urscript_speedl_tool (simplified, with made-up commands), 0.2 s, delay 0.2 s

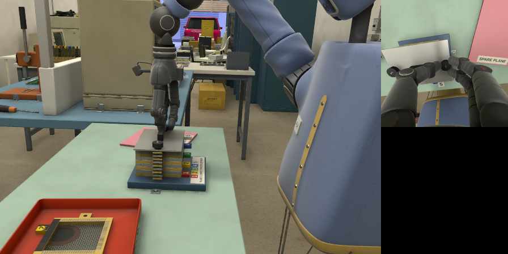R -65 258 881, 0 100 0, 24 0 97, 14, tips 0 -19 176, 15 18 177, -15 17 177. Base. Camera 379, 1 29 96, 100 -3 0

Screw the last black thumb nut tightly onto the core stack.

speedl(in_tool([0.007, 0.001, 0.002, 0.00, 0.00, 1.81]), a=5)
rq_move(255)
set_thumb([0.000, 0.000, 0.000])
set_index([0.000, 0.002, 0.005])
set_middle([0.000, 0.000, 0.000])
set_base([0.000, 0.000, 0.00])
